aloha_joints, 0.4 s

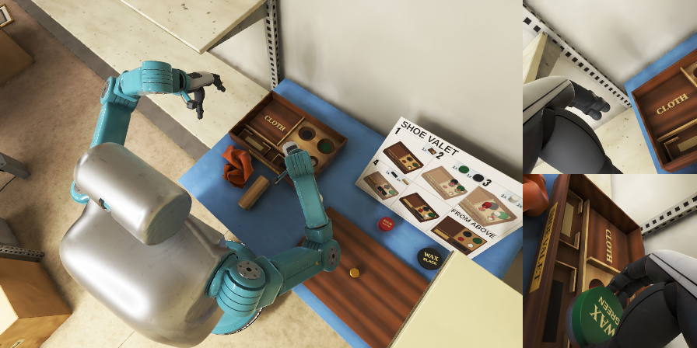R joints 51 26 -28 118 41 -95 -4, 534 -144 107, 14 -14 -98, 69 73 0, 63, tips 16 8 124, 22 86 126, 4 85 125. L joints 106 32 -54 115 69 -115 70, 501 133 326, 0 0 -100, -100 0 0, 96, tips 15 12 123, 21 -106 124, 4 -106 125. Torso joints 198. Base. Camera 149 -349 987, 30 30 -91, 51 -85 -11
[1.853, 0.552, -0.945, 2.011, 1.201, -2.011, 1.217, 1.00, 0.015, 0.012, 0.123, 0.021, -0.106, 0.124, 0.004, -0.106, 0.125, 0.882, 0.453, -0.491, 2.068, 0.712, -1.657, -0.073, 0.65, 0.016, 0.008, 0.124, 0.022, 0.086, 0.126, 0.004, 0.085, 0.125, 0.198, 0.000, 0.000, 0.000]

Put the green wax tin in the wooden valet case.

[1.854, 0.552, -0.946, 2.012, 1.202, -2.012, 1.217, 1.00, 0.015, 0.012, 0.123, 0.021, -0.106, 0.124, 0.004, -0.106, 0.125, 0.881, 0.453, -0.490, 2.071, 0.709, -1.652, -0.072, 0.50, 0.016, 0.021, 0.124, 0.021, 0.078, 0.126, 0.004, 0.080, 0.125, 0.198, 0.009, -0.001, 0.049]
